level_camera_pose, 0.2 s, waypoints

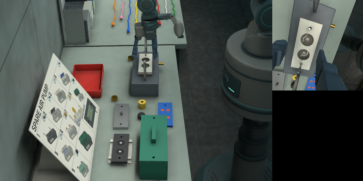R 45 1013 1581, 9 100 0, 99 -9 -4, 68. Camera 1146, -1 60 80, 100 2 0
R511753645509600500599491496068

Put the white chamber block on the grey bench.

R511757646
